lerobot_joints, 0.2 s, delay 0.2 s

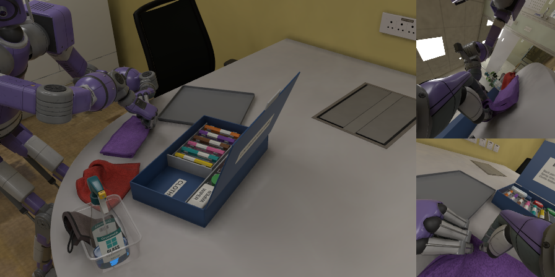R joints 118 8 -105 101 47 -67 103, 477 140 24, -11 19 -97, 99 15 -9, 0, tips 16 39 123, 17 55 125, 7 45 63, -10 43 56. L joints 26 33 7 101 120 -69 -98, 441 175 33, 42 -68 -61, -4 65 -76, 6, tips 16 -32 123, 16 -61 124, 6 -43 74, -10 -40 66. Torso joints 320. Base. Camera 1138 -1020 847, -29 78 -56, 95 32 -4
{"right_j1.pos": 117.8, "right_j2.pos": 7.7, "right_j3.pos": -105.3, "right_j4.pos": 101.1, "right_j5.pos": 46.5, "right_j6.pos": -66.7, "right_j7.pos": 102.9, "right_grip.pos": 0, "right_thumb_x.pos": 16.2, "right_thumb_y.pos": 38.7, "right_thumb_z.pos": 123.4, "right_index_x.pos": 16.6, "right_index_y.pos": 54.6, "right_index_z.pos": 124.6, "right_middle_x.pos": 6.7, "right_middle_y.pos": 45.3, "right_middle_z.pos": 62.6, "right_ring_x.pos": -10.0, "right_ring_y.pos": 42.8, "right_ring_z.pos": 56.1, "left_j1.pos": 26.2, "left_j2.pos": 32.8, "left_j3.pos": 6.9, "left_j4.pos": 100.7, "left_j5.pos": 119.7, "left_j6.pos": -69.2, "left_j7.pos": -97.8, "left_grip.pos": 6, "left_thumb_x.pos": 15.6, "left_thumb_y.pos": -31.7, "left_thumb_z.pos": 123.0, "left_index_x.pos": 16.0, "left_index_y.pos": -61.1, "left_index_z.pos": 124.1, "left_middle_x.pos": 6.4, "left_middle_y.pos": -43.4, "left_middle_z.pos": 73.6, "left_ring_x.pos": -9.9, "left_ring_y.pos": -40.3, "left_ring_z.pos": 65.6, "t1.pos": 319.9, "forward.pos": 0.0, "left.pos": 0.0, "turn_left.pos": 0.0}

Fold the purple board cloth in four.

{"right_j1.pos": 117.8, "right_j2.pos": 7.7, "right_j3.pos": -105.3, "right_j4.pos": 101.1, "right_j5.pos": 46.5, "right_j6.pos": -66.6, "right_j7.pos": 102.8, "right_grip.pos": 0, "right_thumb_x.pos": 20.2, "right_thumb_y.pos": 74.7, "right_thumb_z.pos": 103.6, "right_index_x.pos": 23.5, "right_index_y.pos": 20.4, "right_index_z.pos": 103.4, "right_middle_x.pos": 6.7, "right_middle_y.pos": 45.4, "right_middle_z.pos": 62.6, "right_ring_x.pos": -10.0, "right_ring_y.pos": 42.0, "right_ring_z.pos": 55.8, "left_j1.pos": 26.3, "left_j2.pos": 33.6, "left_j3.pos": 6.6, "left_j4.pos": 100.8, "left_j5.pos": 118.6, "left_j6.pos": -69.3, "left_j7.pos": -97.7, "left_grip.pos": 0, "left_thumb_x.pos": 17.0, "left_thumb_y.pos": -45.8, "left_thumb_z.pos": 117.8, "left_index_x.pos": 18.1, "left_index_y.pos": -48.0, "left_index_z.pos": 118.1, "left_middle_x.pos": 6.5, "left_middle_y.pos": -43.4, "left_middle_z.pos": 72.8, "left_ring_x.pos": -9.9, "left_ring_y.pos": -40.3, "left_ring_z.pos": 63.6, "t1.pos": 319.9, "forward.pos": 0.0, "left.pos": 0.0, "turn_left.pos": 0.0}
